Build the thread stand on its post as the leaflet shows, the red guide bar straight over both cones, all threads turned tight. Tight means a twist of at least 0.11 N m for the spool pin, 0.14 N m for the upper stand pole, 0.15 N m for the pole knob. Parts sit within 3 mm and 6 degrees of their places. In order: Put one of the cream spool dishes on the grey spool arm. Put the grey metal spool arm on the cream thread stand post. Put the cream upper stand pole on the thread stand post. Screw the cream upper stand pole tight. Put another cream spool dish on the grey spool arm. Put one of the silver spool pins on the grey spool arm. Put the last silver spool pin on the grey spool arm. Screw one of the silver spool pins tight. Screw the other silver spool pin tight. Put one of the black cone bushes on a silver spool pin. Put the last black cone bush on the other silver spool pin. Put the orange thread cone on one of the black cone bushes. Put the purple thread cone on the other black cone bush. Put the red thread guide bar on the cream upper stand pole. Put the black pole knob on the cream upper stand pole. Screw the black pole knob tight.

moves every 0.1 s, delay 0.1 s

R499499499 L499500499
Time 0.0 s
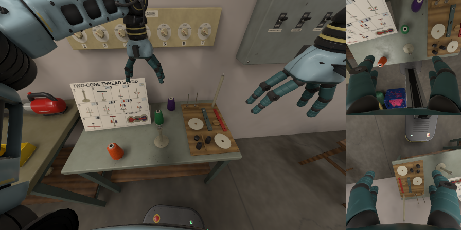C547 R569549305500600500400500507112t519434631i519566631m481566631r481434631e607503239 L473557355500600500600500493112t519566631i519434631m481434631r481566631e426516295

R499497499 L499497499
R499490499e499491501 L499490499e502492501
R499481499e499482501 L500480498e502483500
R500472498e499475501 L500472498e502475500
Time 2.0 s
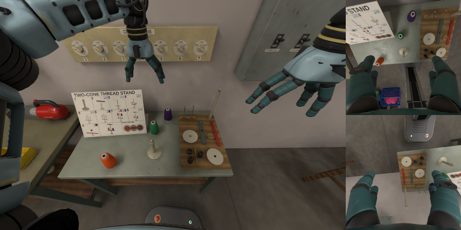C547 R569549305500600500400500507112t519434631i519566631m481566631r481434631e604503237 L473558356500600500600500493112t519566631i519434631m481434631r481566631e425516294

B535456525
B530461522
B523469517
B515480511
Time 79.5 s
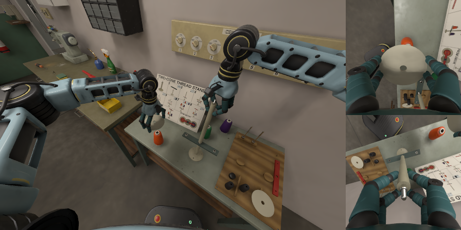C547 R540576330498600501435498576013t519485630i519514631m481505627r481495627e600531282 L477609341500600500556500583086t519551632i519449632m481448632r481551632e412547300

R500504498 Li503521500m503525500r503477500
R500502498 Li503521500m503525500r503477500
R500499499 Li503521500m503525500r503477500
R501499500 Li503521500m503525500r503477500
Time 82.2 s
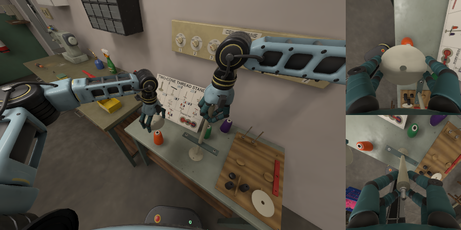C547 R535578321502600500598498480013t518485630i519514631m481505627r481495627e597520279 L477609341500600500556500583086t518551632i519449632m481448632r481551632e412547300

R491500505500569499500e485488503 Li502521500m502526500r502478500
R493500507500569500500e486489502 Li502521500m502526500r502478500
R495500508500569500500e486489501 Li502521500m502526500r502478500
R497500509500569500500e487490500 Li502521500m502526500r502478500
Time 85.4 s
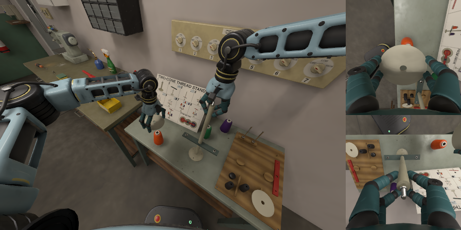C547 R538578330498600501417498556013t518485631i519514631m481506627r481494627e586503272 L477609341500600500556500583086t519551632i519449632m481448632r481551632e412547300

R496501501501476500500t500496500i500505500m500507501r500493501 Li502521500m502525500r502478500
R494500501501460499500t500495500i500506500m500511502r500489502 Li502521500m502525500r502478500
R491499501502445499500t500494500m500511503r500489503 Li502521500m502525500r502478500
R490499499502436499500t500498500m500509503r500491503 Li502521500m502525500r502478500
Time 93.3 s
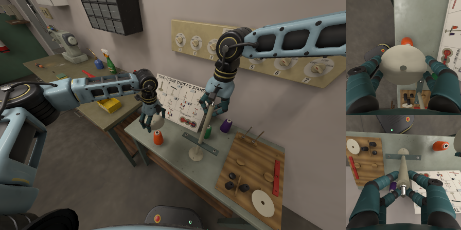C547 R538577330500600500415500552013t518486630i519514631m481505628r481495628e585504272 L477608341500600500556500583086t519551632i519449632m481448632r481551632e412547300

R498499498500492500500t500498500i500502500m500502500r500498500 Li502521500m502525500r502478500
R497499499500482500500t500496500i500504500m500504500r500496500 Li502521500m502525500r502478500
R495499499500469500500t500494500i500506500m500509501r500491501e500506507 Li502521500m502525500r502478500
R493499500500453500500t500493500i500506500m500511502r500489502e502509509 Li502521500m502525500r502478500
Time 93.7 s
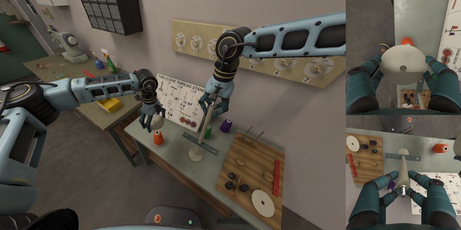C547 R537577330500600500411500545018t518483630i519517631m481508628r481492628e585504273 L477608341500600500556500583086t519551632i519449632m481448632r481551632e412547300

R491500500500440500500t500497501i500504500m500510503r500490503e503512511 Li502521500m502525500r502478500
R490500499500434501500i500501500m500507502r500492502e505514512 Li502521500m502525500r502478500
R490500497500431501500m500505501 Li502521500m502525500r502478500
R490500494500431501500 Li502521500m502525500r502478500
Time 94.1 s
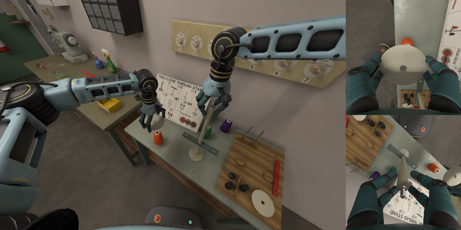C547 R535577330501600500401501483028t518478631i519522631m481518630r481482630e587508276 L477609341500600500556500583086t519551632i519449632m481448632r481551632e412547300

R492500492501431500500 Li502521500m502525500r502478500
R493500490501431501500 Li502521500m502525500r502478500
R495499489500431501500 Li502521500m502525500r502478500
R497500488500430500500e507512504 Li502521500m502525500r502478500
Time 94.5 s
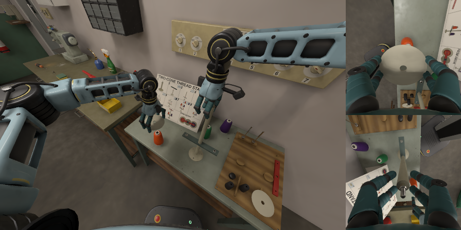C547 R532577328500600500445500417027t518478631i519521631m481521631r481479631e589513279 L477609341500600500556500583086t519551632i519449632m481448632r481551632e412547300

R500500488500431500500e508511502 Li502521500m502525500r502478500
R502500488500431500500e510511501 Li502521500m502525500r502478500
R504499489500431501500e511512501 Li502521500m502525500r502478500
R506499490500430501500 Li502521500m502525500r502478500
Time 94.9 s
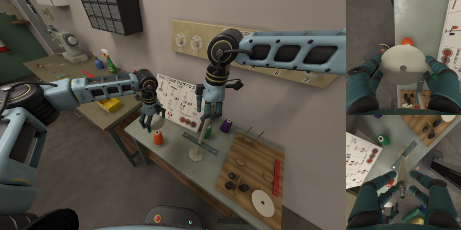C547 R531577325501600500524500403027t518478631i519521631m481521631r481479631e592516279 L477608341500600500556500583086t519551632i519449632m481448632r481551632e412547300

R507499491500430501500 Lt499485501i502521500m502525500r502478500
R509500492500431500500 Li502521500m502525500r502478500
R510500494500431500500e511513500 Li502521500m502525500r502478500
R511500496500431500500e510511499 Li502521500m502525500r502478500
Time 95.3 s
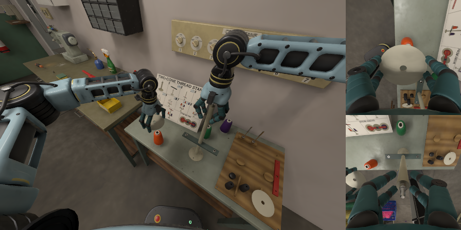C547 R533577322500600500588500452027t518478631i519521631m481521631r481479631e597521279 L477608341500600500556500583086t519551632i519449632m481448632r481551632e412547300

R511500499500431500500 Li502521500m502525500r502478500
R511500501500431501500 Li502521500m502525500r502478500
R511500503500430501500 Li502521500m502525500r502478500
R509500505500430501500e505511502 Li502521500m502525500r502478500
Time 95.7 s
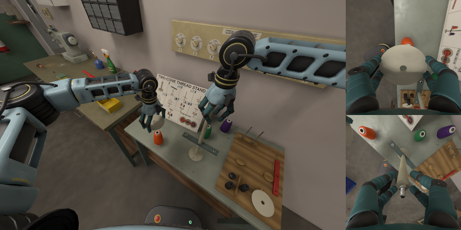C547 R537577322501600500595500531027t518478631i519521631m481521631r481479631e600525279 L477609341500600500556500583086t519551632i519449632m481448632r481551632e412547300

R508500507501431500500e502509503 Li502521500m502525500r502478500
R505499509501431500500e499509505 Li502521500m502525500r502478500
R503499509500431500500e498510506 Li502521500m502525500r502478500
R501500510500430500500e496509507 Li502521500m502525500r502478500
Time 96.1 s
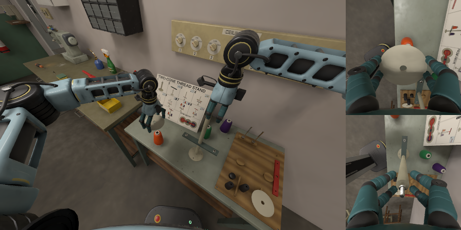C547 R540577324500600500542500591027t518478631i519521631m481521631r481479631e602529280 L477609341500600500556500583086t519551632i519449632m481448632r481551632e412547300

R499500510500430501500e495507507 Li502521500m502525500r502478500
R497500510501430501500 Li502521500m502525500r502478500
R496499508501439500500 Li502521500m502525500r502478500
R497499504501460500500 Li502521500m502525500r502478500
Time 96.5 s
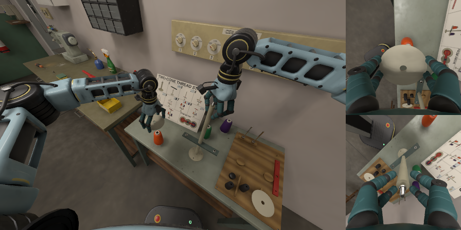C547 R540577328500600500461500592027t518478631i519521631m481521631r481479631e600532282 L477609341500600500556500583086t519551632i519449632m481448632r481551632e412547300

Li502521500m502525500r502478500
R500500499 Li502521500m502525500r502478500
Li502521500m502525500r502478500
Li502521500m502525500r502478500
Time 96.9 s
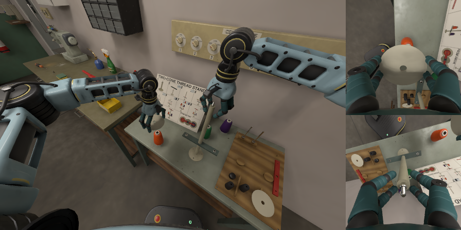C547 R539577329500600500432500573027t518478631i519521631m481521631r481479631e600533283 L477609341500600500556500583086t519551632i519449632m481448632r481551632e412547300

Li502521500m502525500r502478500
Li502521500m502525500r502478500
Rt500506500i500494500m500496501r500504501 Li502521500m502525500r502478500
R499499498 Li502521500m502525500r502478500
Rt500506500m500496500r500505500 Li502521500m502525500r502478500
Rt500506500i500494500m500494500r500506500 Li502521500m502525500r502478500
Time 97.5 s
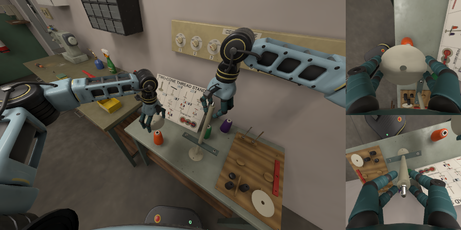C547 R539577329500600500432500573020t518482631i519518631m481519631r481481631e600533283 L477609341500600500556500583086t519551632i519449632m481448632r481551632e412547300

R501499497500509500500t500501500i500499500m500494500r500506500 Li502521500m502525500r502478500
R503500494500531500500r500506500 Li502521500m502525500r502478500
R504500491500552500500t500503499i500497499r500502500 Li502521500m502525500r502478500
R503500488499566499500t500509497i500488496m500492496r500508496e504493494 Li502521500m502525500r502478500
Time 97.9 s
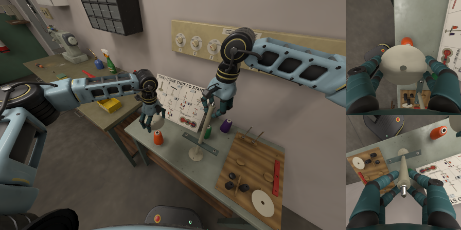C547 R539577329500600500441500581017t518484632i519517632m481513631r481488631e600533283 L477609341500600500556500583086t519551632i519449632m481448632r481551632e412547300

R501499488499571500500t500515494i500478491m500483492r500516492e503489493 Li502521500m502525500r502478500
R499499487499572500500t500519491i500471485m500477487r500523487 Li502521500m502525500r502478500
R497499488500572500500m500482490r500518490 Li502521500m502525500r502478500
R494499489500572499500r500517490 Li502521500m502525500r502478500
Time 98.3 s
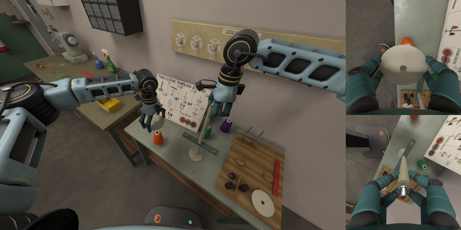C547 R540577325500600500517500599013t518486631i519516632m481506628r481495628e602530280 L477609341500600500556500583086t519551632i519449632m481448632r481551632e412547300

R493499490500572499500i500472486e496489498 Li502521500m502525500r502478500
R491499492500572500500e494488499 Li502521500m502525500r502478500
R490499494500572500500e493487499 Li502521500m502525500r502478500
R489499496500573500500e491488501 Li502521500m502525500r502478500
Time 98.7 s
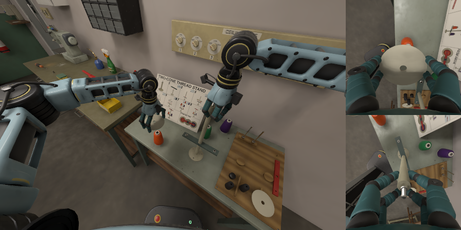C547 R538577322501600500585499552013t518487631i519515631m481506628r481495628e601526279 L477609341500600500556500583086t519551632i519449632m481448632r481551632e412547300

R489499498500573500500e488487502 Li502521500m502525500r502478500
R489499501500573500500e488487502 Li502521500m502525500r502478500
R490499503500572500500e487487502 Li502521500m502525500r502478500
R491499505500572500500e486488502 Li502521500m502525500r502478500
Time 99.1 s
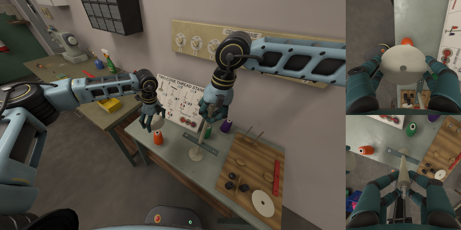C547 R534578321500600500595500469013t518487631i519515631m481506628r481495628e598522279 L477609341500600500556500583086t519551632i519449632m481448632r481551632e412547300

R493499506500572500500e486488502 Li502521500m502525500r502478500
R495499508500572500500e486488501 Li502521500m502525500r502478500
R497499509500572500500 Li502521500m502525500r502478500
R499499509500573500500 Li502521500m502525500r502478500
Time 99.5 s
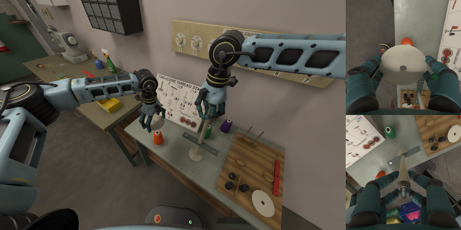C547 R531578324500600500540500408013t518486631i519515631m481506628r481495628e593517279 L477609341500600500556500583086t519551632i519449632m481448632r481551632e412547300

R501499509500573500500 Li502521500m502525500r502478500
R504499509500573500500 Li502521500m502525500r502478500
R506499508500572499500e489487496 Li502521500m502525500r502478500
R507499506500572499500e490486495 Li502521500m502525500r502478500
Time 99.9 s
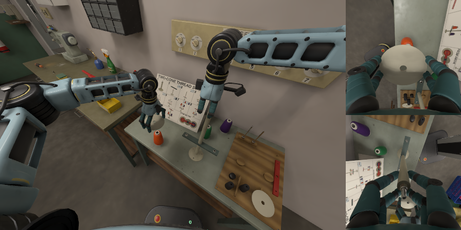C547 R531578328500600500456500410013t518486631i519515631m481506628r481495628e590514279 L477608341500600500556500583086t519551632i519449632m481448632r481551632e412547299

R509499504500572499500e491485493 Li502521500m502525500r502478500
R510498502500572500500e493486492 Li502521500m502525500r502478500
R511498500500572500500e493486491 Li502521500m502525500r502478500
R510499498500572500500e493486490 Li502521500m502525500r502478500
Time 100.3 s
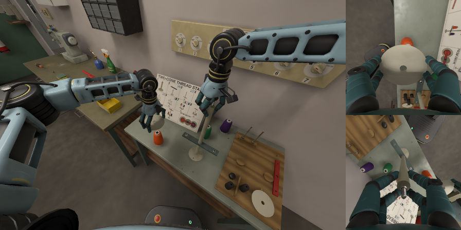C547 R534578330500600500404500474013t518486631i519515631m481506628r481495628e587509276 L477609341500600500556500583086t519551632i519449632m481448632r481551632e412547300

R509499496500564500500 Li502521500m502525500r502478500
R506498496500542500500 Li502521500m502525500r502478500
Li502521500m502525500r502478500
Li502521500m502525500r502478500
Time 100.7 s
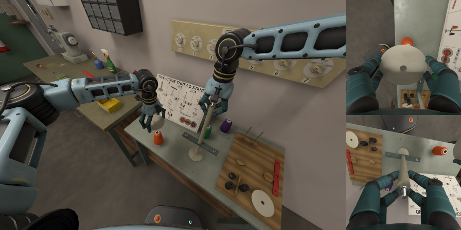C547 R537578330500600500411500546013t518486631i519515631m481506628r481495628e585504273 L477609341500600500556500583086t519551632i519449632m481448632r481551632e412547300

Rt501515494i499478489m500488494r500512494 Li502521500m502525500r502478500
Ri499477489 Li502521500m502525500r502478500
Rt501517493i499475487m500486492r500515492 Li502521500m502525500r502478500
Ri499475488r500514492 Li502521500m502525500r502478500
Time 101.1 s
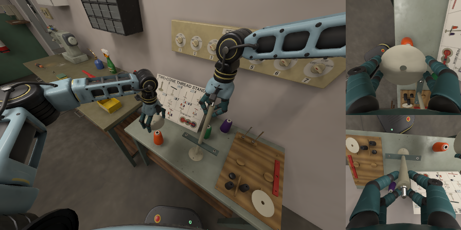C547 R538578330500600500414500550013t518486631i519515631m481506628r481495628e585504272 L477609341500600500556500583086t519551632i519449632m481448632r481551632e412547300

Rt500514495i499480491m500490495r500510495 Li502521500m502525500r502478500
R499498498t500515494i499477489m500488493r500513493 Li502521500m502525500r502478500
Ri499478490m500488494r500512494 Li502521500m502525500r502478500
R499498498t500510497i499485494m500495498r500505498 Li502521500m502525500r502478500
Rt500511496i499484493m500494497r500506497 Li502521500m502525500r502478500
Rt500513495i499481491m500491495r500509495 Li502521500m502525500r502478500
R499498498t501515494i499478490m500488494r500512494 Li502521500m502525500r502478500
Rt501514494i499480491m500489494r500511494 Li502521500m502525500r502478500
R499498498500499500500t500506498i500491497m500496498r500505498 Li502521500m502525500r502478500
R498498498500496500500t500499500i500501500m500501500r500499500 Li502521500m502525500r502478500
R497498499500487500500t500497500i500503500m500503500r500497500 Li502521500m502525500r502478500
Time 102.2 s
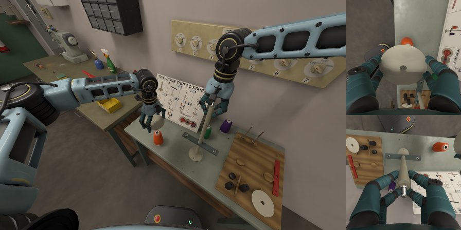C547 R538578330500600500413500550014t519486631i519515632m481506628r481495628e585504272 L477609341500600500556500583086t519551632i519449632m481448632r481551632e412547300

R496498500500477500500t500495499i500505499m500505500r500495500 Li502521500m502525500r502478500
R494499500500461500500t500492499i500508499m500510501r500489501 Li502521500m502525500r502478500
R491500500500446500500t500494500i500505500m500511502r500488502 Li502521500m502525500r502478500
R490501499500436500500t500497500i500502500m500509502r500490502 Li502521500m502525500r502478500
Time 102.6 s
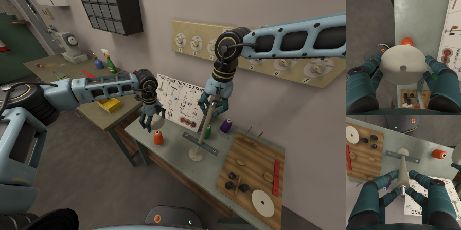C547 R537577330500600500404500528023t518480631i519520631m481511629r481490629e586505274 L477609341500600500556500583086t519551632i519449632m481448632r481551632e412547300

R490500498500432500500t500501500m500506501r500493501 Li502521500m502525500r502478500
R491500495500432500500r500496501 Li502521500m502525500r502478500
R491500493500431500500m500502501e504512508 Li502521500m502525500r502478500
R492500491500431500500e505511506 Li502521500m502525500r502478500
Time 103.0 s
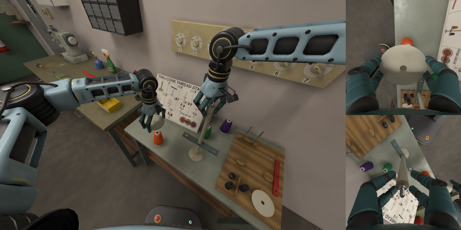C547 R533577330501600500412501452028t518478631i519522631m481520630r481480631e588511277 L477609341500600500556500583086t519551632i519449632m481448632r481551632e412547300

R494499489500431500500e506511505 Li502521500m502525500r502478500
R496500488500431500500e508512504 Li502521500m502525500r502478500
R499499488500431500500e509512503 Li502521500m502525500r502478500
R501500488500431501500e511513503 Li502521500m502525500r502478500
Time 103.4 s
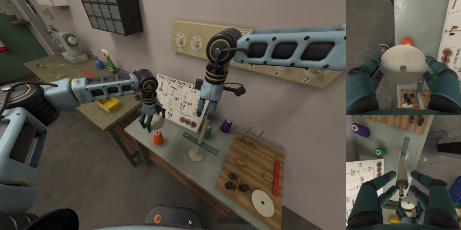C547 R531577327501600500475500403028t518478631i519522631m481521631r481479631e590514279 L477609341500600500556500583086t519551632i519449632m481448632r481551632e412547300

R503499488500431501500e511513502 Li502521500m502525500r502478500
R505500489500431500500e512513501 Li502521500m502525500r502478500
R507500490500431500500e511513501 Li502521500m502525500r502478500
R509500492500431500500e512513500 Li502521500m502525500r502478500
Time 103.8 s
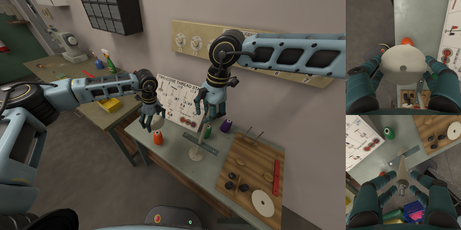C547 R531577323500600500554500416028t518478631i519522631m481521631r481479631e594518279 L477609341500600500556500583086t519551632i519449632m481448632r481551632e412547300

R510500494500431500500 Li502521500m502525500r502478500
R511499496500431500500 Li502521500m502525500r502478500
R511499498500431500500 Li502521500m502525500r502478500
R511499500500431500500e508513500 Li502521500m502525500r502478500
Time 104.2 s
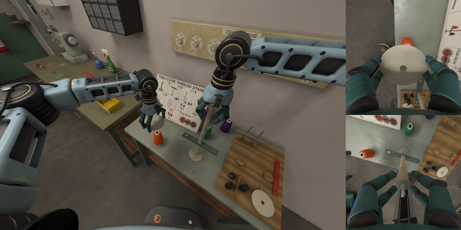C547 R535577321500600501598500482028t518478631i519522631m481521631r481479631e599523279 L477609341500600500556500583086t519551632i519449632m481448632r481551632e412547300

R510500502500431500500e507511500 Li502521500m502525500r502478500
R509500504500431500500e505511501 Li502521500m502525500r502478500
R508500506500431501500e504512503 Li502521500m502525500r502478500
R507500507500431500500e501512505 Li502521500m502525500r502478500
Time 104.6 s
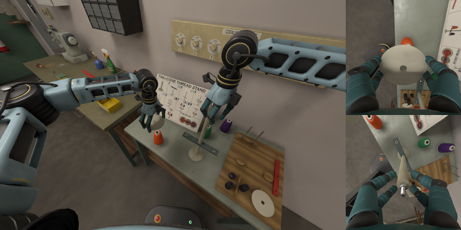C547 R538577322500600501581500559028t518478631i519522631m481521631r481479631e601527279 L477608341500600500556500583086t519551632i519449632m481448632r481551632e412547300

R505500509500431500500e499509505 Li502521500m502525500r502478500
R503500510500431500500e497508506 Li502521500m502525500r502478500
R500499510500431501500e495507507 Li502521500m502525500r502478500
R497499509500431501500 Li502521500m502525500r502478500
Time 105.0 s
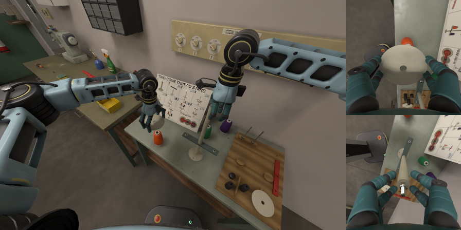C547 R540577325500600500512500599028t518478631i519522631m481521631r481479631e602530280 L477609341500600500556500583086t519551632i519449632m481448632r481551632e412547300

R496500509501432501500 Li502521500m502525500r502478500
R496500506501449500500 Li502521500m502525500r502478500
R498500503501471500500 Li502521500m502525500r502478500
Li502521500m502525500r502478500
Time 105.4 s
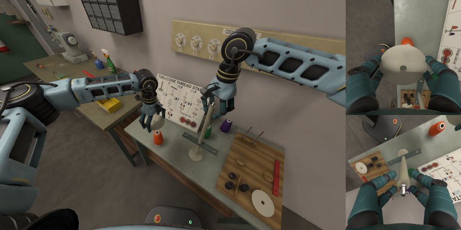C547 R539577329499600500439500579028t518478631i519522631m481521631r481479631e600533283 L477608341500600500556500583086t519551632i519449632m481448632r481551632e412547300

Li502521500m502525500r502478500
Li502521500m502525500r502478500
Li502521500m502525500r502478500
Li502521500m502525500r502478500
Li502521500m502525500r502478500
R500500499 Li502521500m502525500r502478500
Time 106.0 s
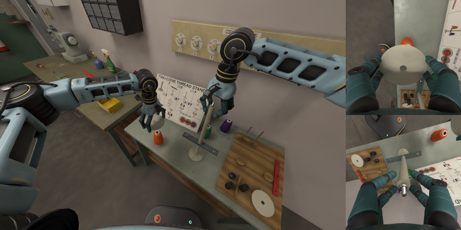C547 R539577329500600500432500573028t518478631i519522631m481521631r481479631e600533283 L477608341500600500556500583086t519551632i519449632m481448632r481551632e412547300

Li502521500m502525500r502478500
Li502521500m502525500r502478500
R500500499 Li502521500m502525500r502478500
Li502521500m502525500r502478500
Li502521500m502525500r502478500
Li502521500m502525500r502478500
Rt500505500i500494500m500494500r500505500 Li502521500m502525500r502478500
R500500498 Li502521500m502525500r502478500
Rt500505500i500494500m500494500r500505500 Li502521500m502525500r502478500
Rt500505500i500494500m500494500r500505500 Li502521500m502525500r502478500
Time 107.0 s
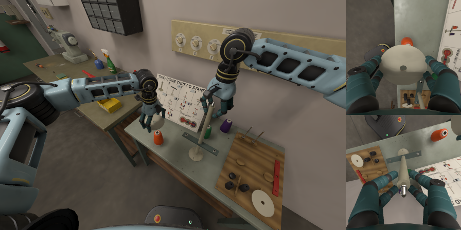C547 R539577329500600500432500573019t518483631i519518631m481517631r481482631e600533283 L477608341500600500556500583086t519551632i519449632m481448632r481551632e412547300

R500499497500509500500t500505500i500499500m500494500r500505500 Li502521500m502525500r502478500
R502499494500531500500t500501500m500495500r500505500 Li502521500m502525500r502478500
R504500490500552500500r500505500e505494494 Li502521500m502525500r502478500
R503500488500566500500t500506497i500488496m500492496r500507497e505491493 Li502521500m502525500r502478500
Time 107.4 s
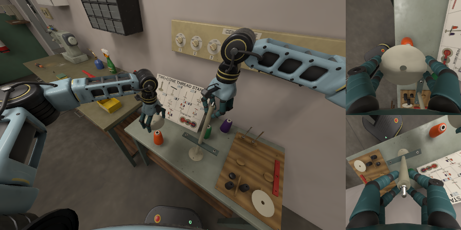C547 R539577328500600500448500585017t518485632i519518632m481511631r481487631e600533283 L477608341500600500556500583086t519551632i519449632m481448632r481551632e412547300

R502499487500571500500t500513495i500478491m500484492r500515492e504490493 Li502521500m502525500r502478500
R499499487499572500500t500518492i500471485m500477486r500522487e502491494 Li502521500m502525500r502478500
R497499488499572500500i500472486m500481489r500518489e500491496 Li502521500m502525500r502478500
R495499489499572500500e498491497 Li502521500m502525500r502478500
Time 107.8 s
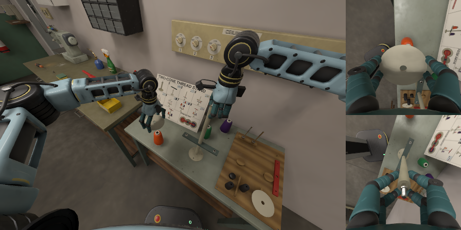C547 R540578325500600501517500599013t518486631i519516632m481505628r481494628e602530280 L477609341500600500556500583086t519551632i519449632m481448632r481551632e412547300

R493499490500572500500m500483490e497490498 Li502521500m502525500r502478500
R491499491500572500500e494489499 Li502521500m502525500r502478500
R490499493500572500500e492488501 Li502521500m502525500r502478500
R489499496499572500500e490488502 Li502521500m502525500r502478500
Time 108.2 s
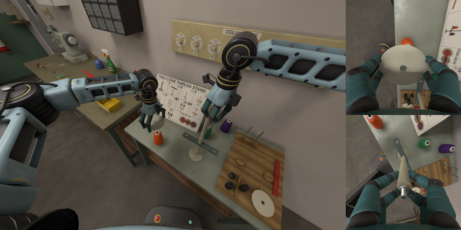C547 R537578322500600501590500543013t518486631i519515631m481504628r481494628e602527279 L477609341500600500556500583086t519551632i519449632m481448632r481551632e412547300

R489498498499572500500e488488503 Li502521500m502525500r502478500
R489499500500572500500e487488503 Li502521500m502525500r502478500
R490499502500572499500e486487503 Li502521500m502525500r502478500
R491499505500573499500e485487503 Li502521500m502525500r502478500
